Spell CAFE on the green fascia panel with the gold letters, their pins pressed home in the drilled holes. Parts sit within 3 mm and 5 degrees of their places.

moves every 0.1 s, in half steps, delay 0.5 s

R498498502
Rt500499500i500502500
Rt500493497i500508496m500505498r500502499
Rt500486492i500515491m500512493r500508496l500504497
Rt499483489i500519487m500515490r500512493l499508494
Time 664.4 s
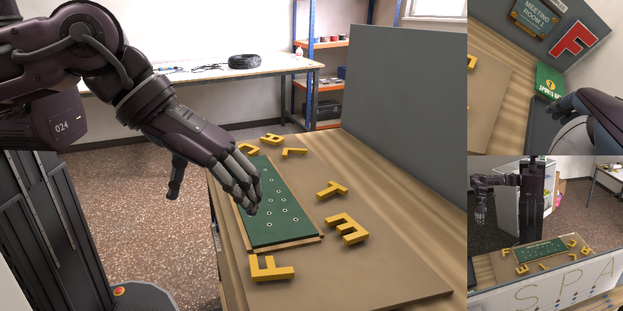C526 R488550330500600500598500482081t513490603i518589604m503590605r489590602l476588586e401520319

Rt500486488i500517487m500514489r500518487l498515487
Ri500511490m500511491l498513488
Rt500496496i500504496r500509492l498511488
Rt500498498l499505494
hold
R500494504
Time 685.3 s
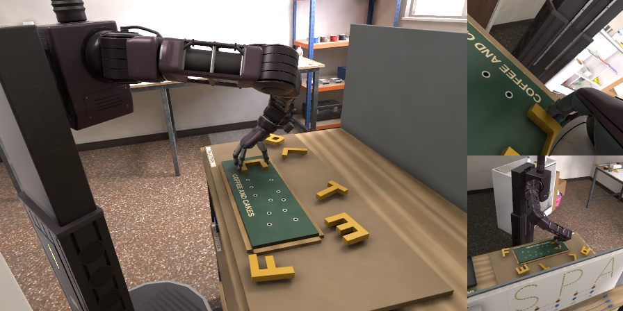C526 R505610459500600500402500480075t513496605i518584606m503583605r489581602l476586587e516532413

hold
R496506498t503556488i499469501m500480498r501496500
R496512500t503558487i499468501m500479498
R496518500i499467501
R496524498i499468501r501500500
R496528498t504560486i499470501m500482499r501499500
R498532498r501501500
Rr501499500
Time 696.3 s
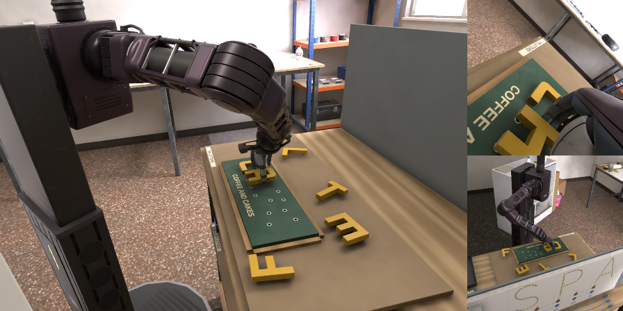C526 R509608439501600500478500598051t512507605i518570605m503571605r489571602l477566592e497524367

R496506502500504502500
R496506504
R498506504
R498506502
R498510502
R498510502
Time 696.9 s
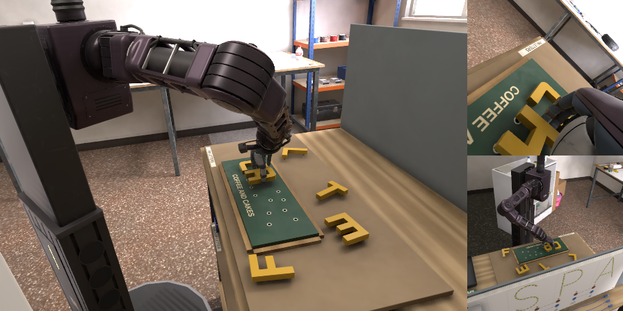C526 R509608439500600500479500598051t512507605i518570605m503571605r489571602l477566592e498525368

R498510502
hold
hold
hold
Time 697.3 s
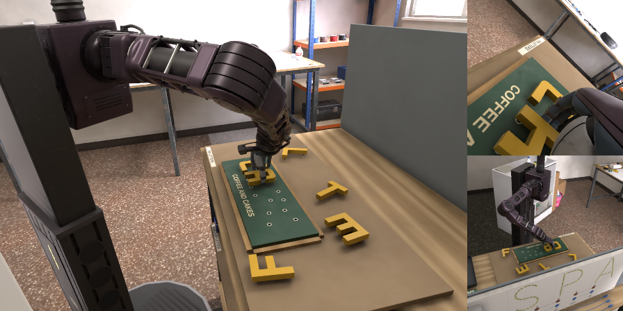C526 R508609439500600500480500598051t512507605i518570605m503570605r489571602l477566592e498525368

R498506502t503540489i499479497m501489498r501495500
R498512502t505553478i499471493m501485496r501493500
R498518502t505554477i499470492m501484496r501492500
R498522502t506554476i499469492m500483496l500499500
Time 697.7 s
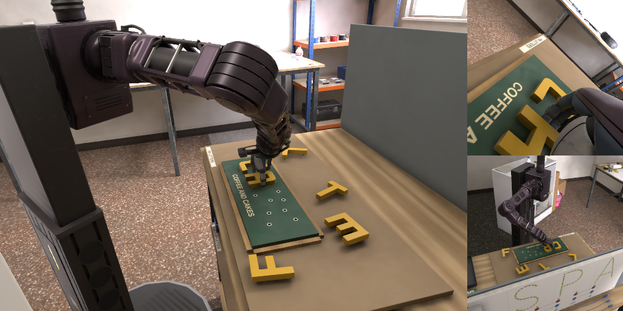C526 R508611439500600500480500598051t512507605i518570605m503570605r489571602l477566592e499525369

R498526502r500492499
R498530502
hold
hold
R500514502
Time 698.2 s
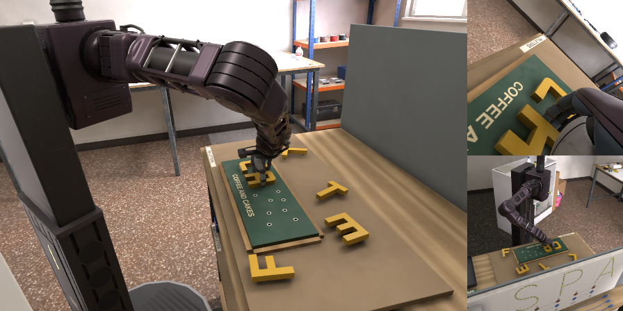C526 R509611439500600501480499598049t512508605i517569605m504570605r490570602l477566592e499525369

R500502502
R498496502
R498490502
hold
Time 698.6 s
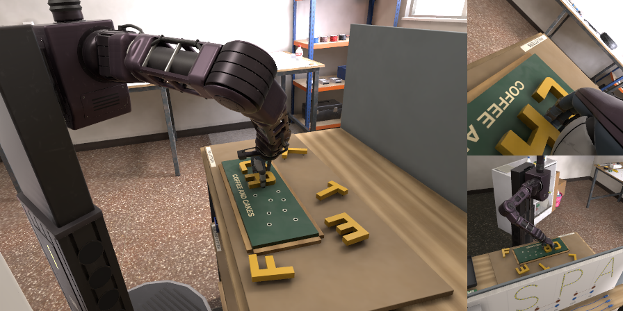C526 R508612439501600501480499598049t512507604i516568605m503569604r490569602l476565592e500525370

R498492504
hold
hold
R498496502t503531494i501484498m500491499r500496500
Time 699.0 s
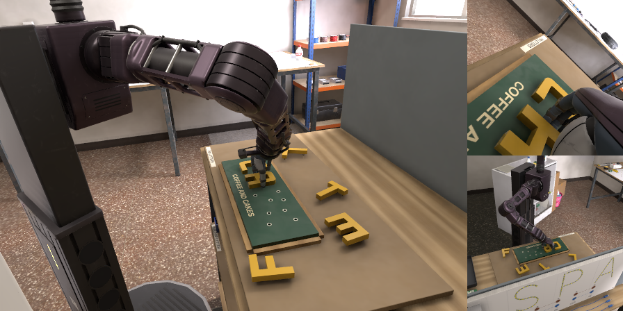C526 R508611439500600500479500598049t512507604i516569605m503569605r489570602l476565592e499525369

R498498502t500501500i500500501m500499500r500500501
R498498502498500498500t500498500i500502500m500502500r500502500l500502500
R498494502t500496500i499504500m500504500r500504500l500505500
R498482500498502498500t500489499i500510500m500511500r500511499l500511500
R498466498500504500500t501489499i501513500m500512500r500510500l501511499
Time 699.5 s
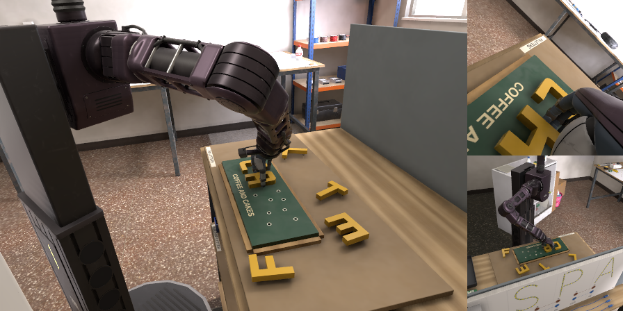C526 R508611439500600500479500598049t512507604i516569605m503569605r489570602l476565592e499525369

R498452488500514500500t501495500i501506500m500506500r500504500
R498448478500528500500t500502501i501499500m500499500l500504498
R497460464500546500500t500505501
R497476452500558500500
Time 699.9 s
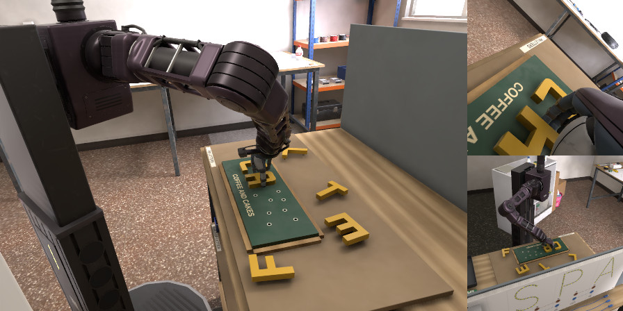C526 R508610440500600500479500598057t512503604i516572605m503572605r489573602l476569592e498525369

R497488444500568500500e431492447
R497496442500572500500t500501500l500503499
R497498442500574500500
R499500442500574500500e397552452
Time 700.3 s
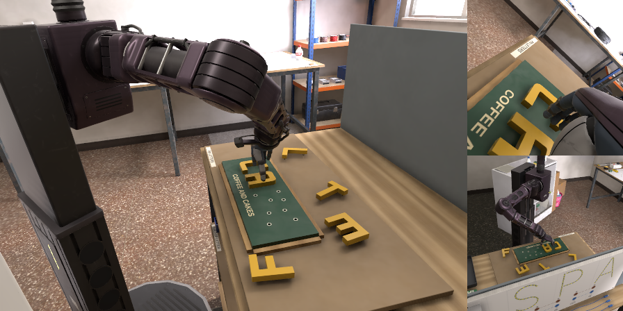C526 R509601436501600500492500600071t513496604i517580606m503580605r489579602l477578591e490522360

R499500442500576500500e389568460
R499500444502574500500e393570474
R499500444500574500500e412554486
R499502442500574500500e436526491
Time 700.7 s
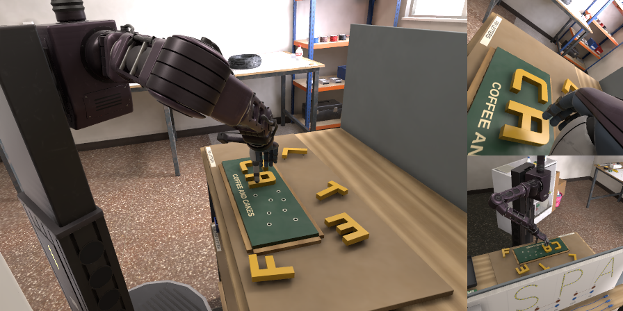C526 R508599427501600500531500595067t513499605i517579606m503579605r489579602l477577591e479521353

R501502442500574500500e458508495
R501500442500574500500e476492494
R501498442500574500500e490486496
R499500440498576500500e504480496
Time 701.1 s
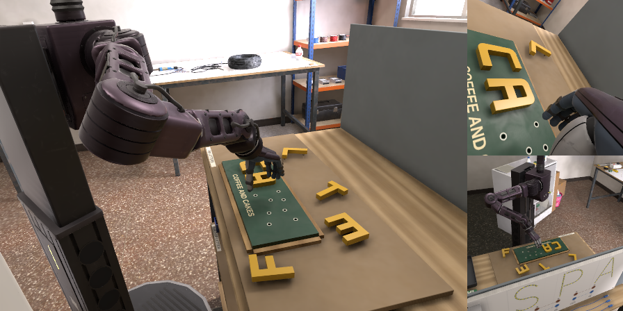C526 R508599413501600500577499563066t513500605i517579606m503579605r489579602l477580590e454535344

R499500440498576502500e516478498
R501500442500574500500e526472499
R501500442500574500500e536466501
R501500442500574500500e542462503
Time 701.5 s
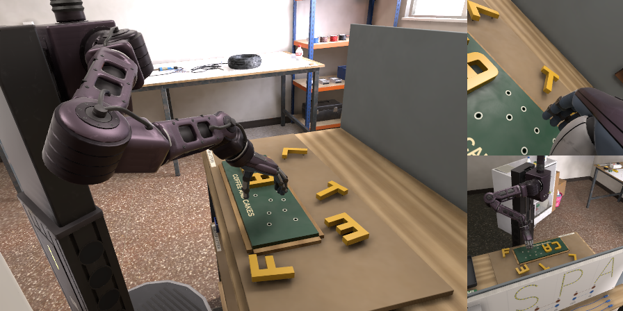C526 R508599401501600500598499518066t513500605i517579606m503579605r489579602l477580590e448535343

R501500442500574500500e548460507
R501500442498574500500
R501498442498574500500
R499500444500574500500e575426527
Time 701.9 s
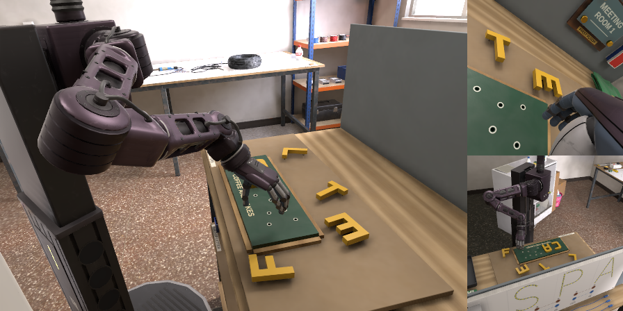C526 R508599389500600500595500468066t513500605i517579606m503579605r489579602l477580590e452529343

R499508446500572500500e573434531
R499520448500568500500e559464529
R501528456498558500500e550484525
R499532466500546500500e542494521
